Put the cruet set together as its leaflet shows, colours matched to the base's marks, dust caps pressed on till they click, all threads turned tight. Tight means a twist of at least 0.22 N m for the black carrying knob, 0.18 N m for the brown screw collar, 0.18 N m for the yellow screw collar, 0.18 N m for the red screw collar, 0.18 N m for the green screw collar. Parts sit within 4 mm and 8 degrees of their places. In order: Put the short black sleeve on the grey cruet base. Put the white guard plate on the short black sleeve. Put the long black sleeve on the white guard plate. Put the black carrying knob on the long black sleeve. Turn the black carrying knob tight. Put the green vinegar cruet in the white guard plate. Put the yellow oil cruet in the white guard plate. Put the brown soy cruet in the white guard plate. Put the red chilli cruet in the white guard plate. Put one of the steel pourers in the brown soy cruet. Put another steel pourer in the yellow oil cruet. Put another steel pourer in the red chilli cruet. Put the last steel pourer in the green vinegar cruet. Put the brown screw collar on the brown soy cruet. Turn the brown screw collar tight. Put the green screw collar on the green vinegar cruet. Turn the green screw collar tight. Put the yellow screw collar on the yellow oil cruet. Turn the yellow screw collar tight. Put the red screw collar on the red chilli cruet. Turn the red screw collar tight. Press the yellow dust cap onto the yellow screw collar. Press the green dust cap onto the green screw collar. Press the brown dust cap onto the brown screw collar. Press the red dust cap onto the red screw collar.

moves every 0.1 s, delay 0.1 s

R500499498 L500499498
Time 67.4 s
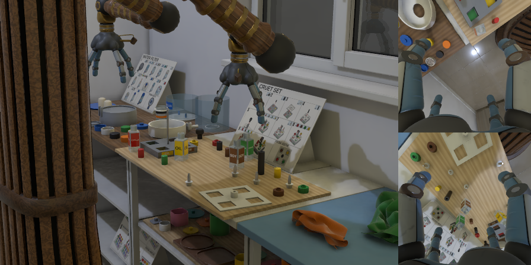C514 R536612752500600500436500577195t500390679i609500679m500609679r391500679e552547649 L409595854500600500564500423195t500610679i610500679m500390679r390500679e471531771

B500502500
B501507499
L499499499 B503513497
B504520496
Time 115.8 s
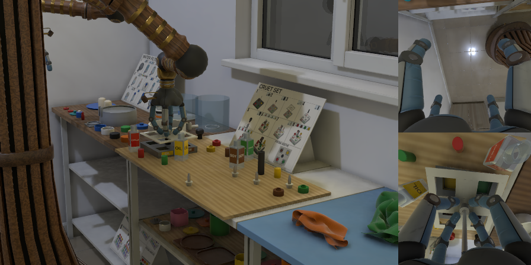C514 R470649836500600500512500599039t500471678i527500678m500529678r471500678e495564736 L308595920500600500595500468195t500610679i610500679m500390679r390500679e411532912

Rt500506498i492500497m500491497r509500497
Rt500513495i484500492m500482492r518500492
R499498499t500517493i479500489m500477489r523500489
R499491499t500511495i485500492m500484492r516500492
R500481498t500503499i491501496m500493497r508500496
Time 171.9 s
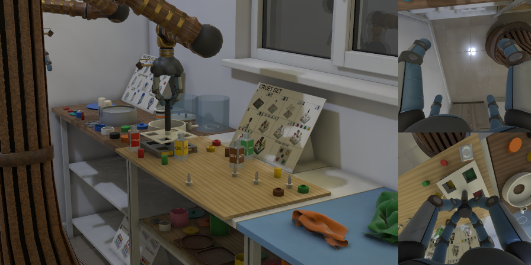C514 R469618836500600500570500571031t500476678i525500678m500526678r475500678e507548739 L308595920500600500595500468195t500610679i610500679m500390679r390500679e411532912

R499499499500551500500
R500499499500552500500e478528498
R500499499500552499500
R500499499500551499500e474527500
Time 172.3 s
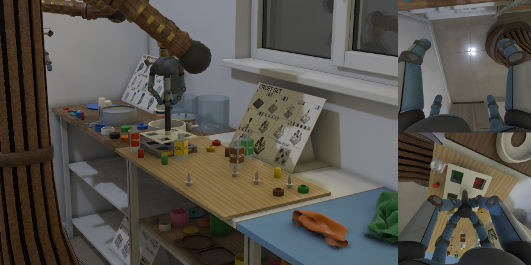C514 R469618836499600500600501500031t500476678i525500678m500526678r475500678e498561736 L308595920500600500595500468195t500610679i610500679m500390679r390500679e411532912

R500499499501551499500
R499499498500551499500e472526502
R499499498500550499500
R499499498500534499500e482514503
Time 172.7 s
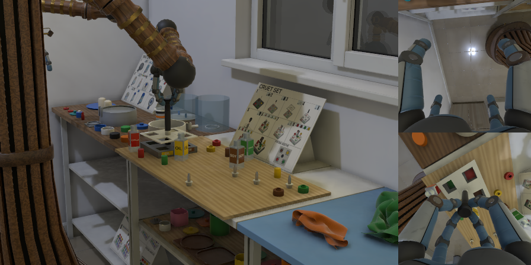C514 R469618836499600500577500436031t500476678i525500678m500526678r475500678e485574736 L308595920500600500595500468195t500610679i610500679m500390679r390500679e411532912

hold
hold
R500499498500499500500
Rt500508496i488501494m500489495r510500495
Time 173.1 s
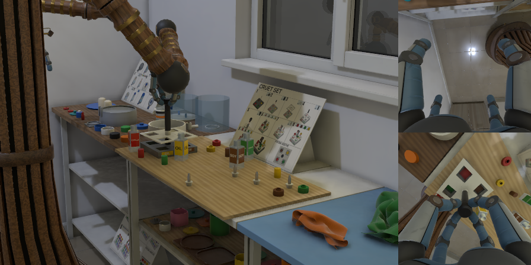C514 R469618836500600500554500416031t500476678i525500678m501526678r475500678e480577736 L308595920500600500595500468195t500610679i610500679m500390679r390500679e411532912

Rt500503499i495500498m500495498r504500498
Rt500499500i501500500m500501500r499500500
Rt500499500i501500500
R499499498500500500500t500498500i502500500m500502500r499500500
Ri502500500m500502500r498500500
Rt500497500i503500500m500504500r496500500
Rm500502500r497500500
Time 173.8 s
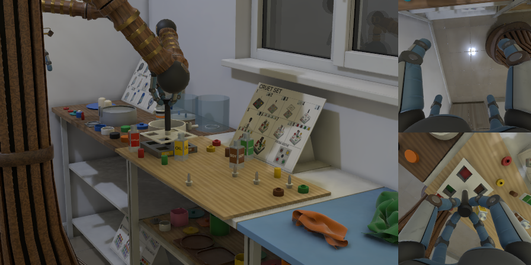C514 R469617836500600500554500416036t500473679i528499679m500529678r473500678e480577737 L308595920500600500595500468195t500610679i610500679m500390679r390500679e411532912

Rt500497500i503501500
Rt500497500m500501501r498500501
R500500499500498500500
R500500499500482500500i501500500m500501501r498500501
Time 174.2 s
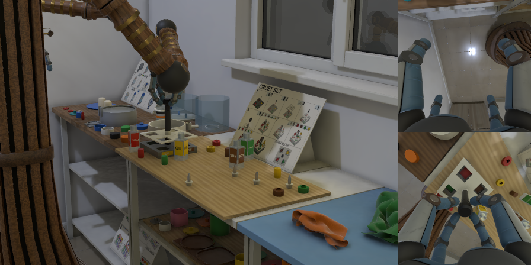C514 R469618836500600500555500416043t500469679i531500679m500531678r470500678e480577737 L308595920500600500595500468195t500610679i610500679m500390679r390500679e411532912

R500499499500462500500e524481499
R500498498500451500500
R500499498500448500500e531471500
R500499499500448501500
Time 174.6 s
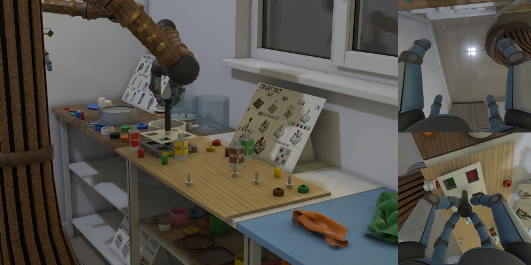C514 R469618836501600500592499461044t500468679i532500679m500532679r469500679e488571736 L308595920500600500595500468195t500610679i610500679m500390679r390500679e411532912

R500499499500449501500e527470503
R499499498500449501500
R499499498500449501500e523470504
R499499499500449501500
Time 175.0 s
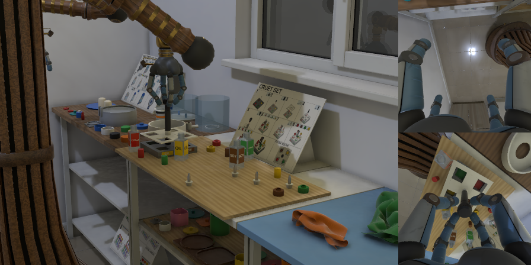C514 R469618836501600500592500538044t500468679i532500679m500532679r468500679e500558737 L308595920500600500595500468195t500610679i610500679m500390679r390500679e411532912

R500498499500449501500e520470507
R500499498500449501500
R500499499500449500500e515471507
R500499499500449500500
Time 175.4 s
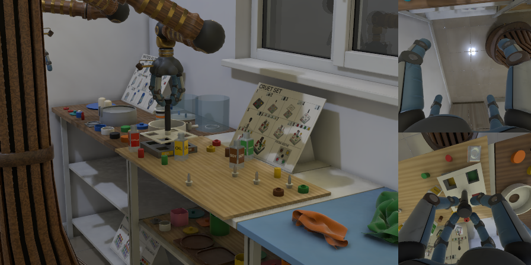C514 R469618836500600500538500593044t500468679i532500679m500532679r468500679e509545740 L308595920500600500595500468195t500610679i610500679m500390679r390500679e411532912

R500499498500449501500e512472509
R500499498500449501500
R500498499500450500500
R499499499500451500500e508474511
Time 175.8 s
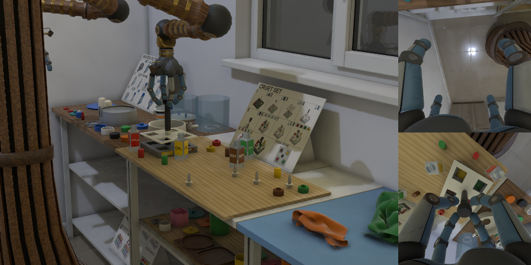C514 R469618836500600500470500595044t500468679i532500679m500532679r468500679e514532743 L308595920500600500595500468195t500610679i610500679m500390679r390500679e411532912

R499499499500452500500
R500498499500452500500
R499499498500451501500
R500499498500451500500e504478510
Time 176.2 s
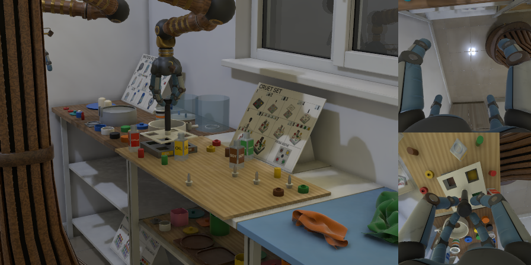C514 R469618836500600500408500540044t500468679i532500679m500532679r468500679e518522747 L308595920500600500595500468195t500610679i610500679m500390679r390500679e411532912

R500499498500451500500
R500499499500451500500
R499499499500451500500e501480511
R499499499500451500500
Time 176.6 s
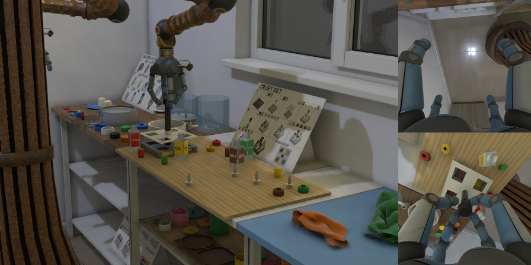C514 R469618836500600500403500475044t500468679i532500679m500532679r468500679e519513751 L308595920500600500595500468195t500610679i610500679m500390679r390500679e411532912

R500499499500452500500
R500499498500452500500e500482510
R500499498500452500500
R500499498500453500500
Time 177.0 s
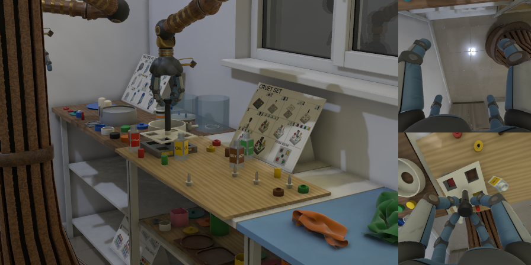C514 R469618836501600500455500411044t500468679i532500679m500532679r468500679e519504756 L308595920500600500595500468195t500610679i610500679m500390679r390500679e411532912

R499499498500454500500e499485508
R499499499500455500500
R500499499500470500500
R500499499500489500500
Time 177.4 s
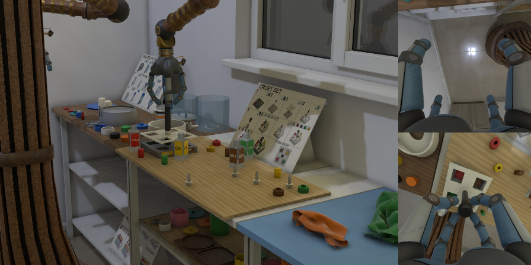C514 R469618836501600500515500401044t500468679i532500679m500532679r468500679e519497759 L308595920500600500595500468195t500610679i610500679m500390679r390500679e411532912

R500499498500498500500
hold
Rt500501500i499500500m500498500r502500500
Rt500505500i495500500m500495500r505500500
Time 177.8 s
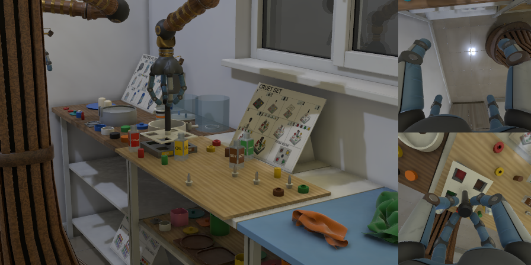C514 R469618836500600500526500403044t500468679i532500679m500532679r468500679e519496759 L308595920500600500595500468195t500610679i610500679m500390679r390500679e411532912

Rm500494500
Rt500505500i495500500m500494500r506500500
Rt500504500i495500500
Rt500503498i494500497m500493496r506500497
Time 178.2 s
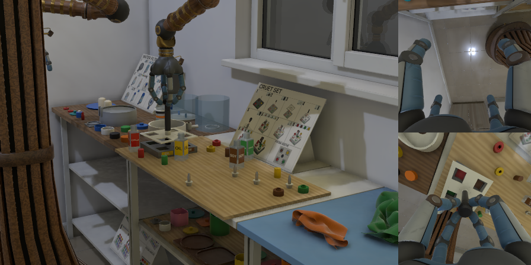C514 R469617836500600500525500403034t500474679i527500679m500527680r474500679e519496759 L308595920500600500595500468195t500610679i610500679m500390679r390500679e411532912

Rt500509495i485500492m500483491r515500492
Rt500515491i476500486m500474485r524500485
Rt500516491i475501485m500474484r525501485
Rt500515492i477501486m499475485r523501486
R499498499500501500500t500510495i483501491m499482490r517501491
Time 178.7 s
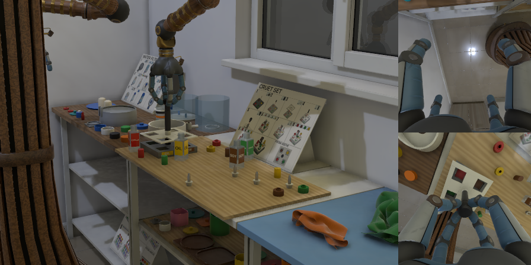C514 R469618836500600500525500403030t500476677i525500678m501525678r476500678e519496760 L308595920500600500595500468195t500610679i610500679m500390679r390500679e411532912

R499498499500517500500t500512494i480501489m500479488r520500489
R499498499501537500500t500510495i483501491m500481490r517500491e501511494
R499498499501546500500t500512493i480501489m500479488r519500489
R499498499500548500500t500514492i477501487m499476486r522500487e501514493
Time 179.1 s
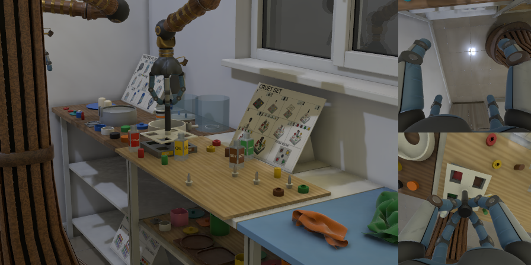C514 R469618836500600500498500400030t500476677i525500678m501525678r476500678e519499758 L308595920500600500595500468195t500610679i610500679m500390679r390500679e411532912

R499498499500549500500t500516491i474501485m499473484r525500485
R499498499501549500500r525501485
R499498498501549500500e500516491
R499498498500549500500
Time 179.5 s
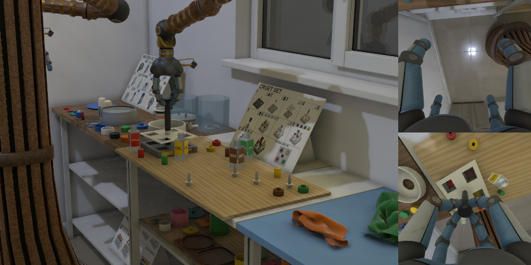C514 R469618836500600500431500428029t500476677i525499678m500525678r476499678e519506754 L308595920500600500595500468195t500610679i610500679m500390679r390500679e411532913

R499498499500548500500
R499498499501548500500e498520491
R499498498501549500500
R498498499500549500500e497520492
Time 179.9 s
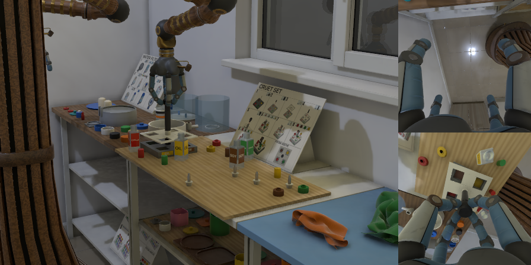C514 R470618836500600500400500495029t500476677i525499678m500525678r476499678e519514750 L308595920500600500595500468195t500610679i610500679m500390679r390500679e411532913

R498498499500548500500
R498498499500548500500
R498498499501548500500e494522492
R498498499501549500500i475501485m500475485
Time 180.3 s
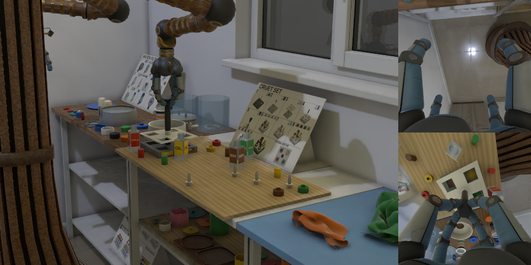C514 R470618836500600500423500564029t500476677i525499678m500525678r476499678e517524746 L308595920500600500595500468195t500610679i610500679m500390679r390500679e411532913

R498498499500551500500e492524492
R498498499500551500500
R498498499501551500500
R498498499501551500500e488527493
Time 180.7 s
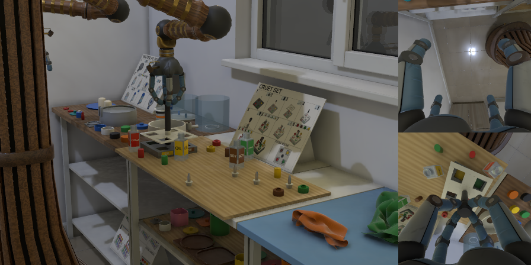C514 R470618836500600500480500598029t500476677i525499677m500525678r476499678e513535742 L308595920500600500595500468195t500610679i610500679m500390679r390500679e411532912

R498498499500551500500
R499498499500550500500e485527495
R499498499501547500500
R498498499501534499500
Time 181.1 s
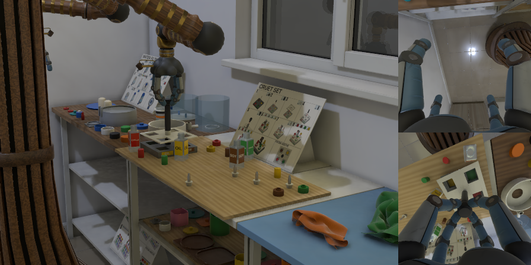C514 R470618836500600500563501578029t500476677i525499677m500525678r476499678e507547739 L308595920500600500595500468195t500610679i610500679m500390679r390500679e411532913

R499498499500522499500e493510500
R499498499500516500500
R499498500500515500500
R499498500501515500500
